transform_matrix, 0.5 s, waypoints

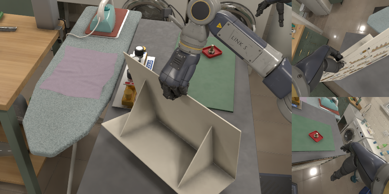R 467 -158 200, 0 0 -100, 100 0 0, 96, tips 15 -12 123, 21 106 124, 4 106 125, -13 107 122, -28 104 102. L 310 601 313, 0 -31 -95, 2 -95 31, 0, tips 16 -42 124, 24 -54 125, 8 -54 124, -10 -41 57, -22 -41 52. Base. Camera -121 1122 893, 54 -51 -67, -67 -74 3
right matrix: 0.000 1.000 -0.002 0.467 1.000 0.000 -0.001 -0.158 -0.001 -0.002 -1.000 0.200; gripper: 0.096; thumb: 0.015 -0.012 0.123; index: 0.021 0.106 0.124; middle: 0.004 0.106 0.125; ring: -0.013 0.107 0.122; little: -0.028 0.104 0.102
left matrix: 1.000 0.021 0.003 0.310 0.021 -0.952 -0.305 0.601 -0.004 0.305 -0.952 0.313; gripper: 0.000; thumb: 0.016 -0.042 0.124; index: 0.024 -0.054 0.125; middle: 0.008 -0.054 0.124; ring: -0.010 -0.041 0.057; little: -0.022 -0.041 0.052
base: 0.000 0.000 0.000

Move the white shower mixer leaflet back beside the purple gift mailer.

right matrix: 0.000 1.000 -0.003 0.467 1.000 0.000 -0.001 -0.158 -0.001 -0.003 -1.000 0.201
left matrix: 0.912 -0.391 -0.127 0.297 -0.411 -0.866 -0.284 0.568 0.001 0.312 -0.950 0.314; thumb: 0.019 -0.069 0.110; index: 0.020 -0.041 0.119; middle: 0.005 -0.042 0.118; ring: -0.010 -0.043 0.056; little: -0.022 -0.042 0.051
base: 0.000 0.000 -0.001
